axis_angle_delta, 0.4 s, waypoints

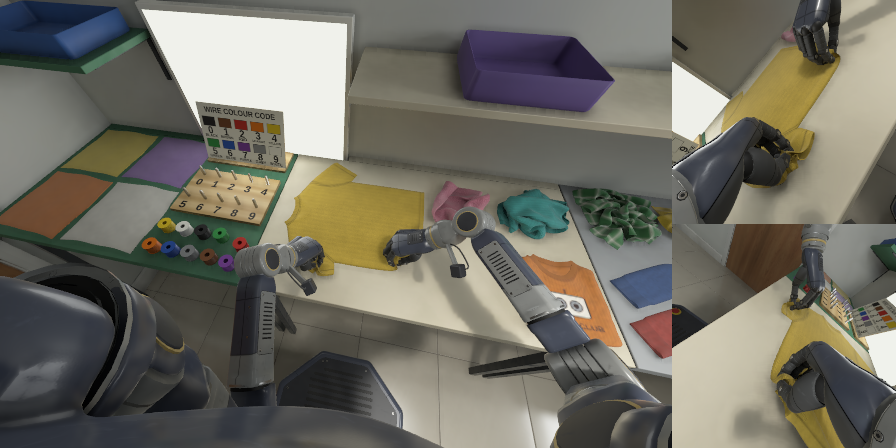R 442 -101 774, 0 3 -100, -3 100 3, 0, tips 16 47 120, 19 60 125, 4 60 124, -13 57 122, -28 59 110. L 384 139 776, 3 -1 -100, -90 43 -3, 0, tips 17 -52 118, 25 -60 126, 4 -55 124, -12 -51 122, -27 -53 109. Base. Head 11 55. Camera 102 13 1411, 56 11 -82, 20 -98 0

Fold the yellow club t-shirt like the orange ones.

right position: -0.1 0.1 -0.3; rotation: -0.95 0.29 -0.09 0.3; gripper: 0.0; thumb: 0.5 2.8 -1.7; index: 0.0 -2.3 -1.0; middle: 0.1 -1.1 -0.4; ring: 0.0 -0.2 0.0; little: 0.0 -0.2 0.0
left position: 0.0 0.0 -0.2; rotation: 0.35 0.89 -0.28 0.3; thumb: 0.3 -2.4 -1.6; index: -0.6 2.6 -1.2; middle: 0.1 1.0 -0.5; ring: 0.0 0.0 0.0; little: 0.0 0.0 0.0
base: 0.0 0.0 0.0
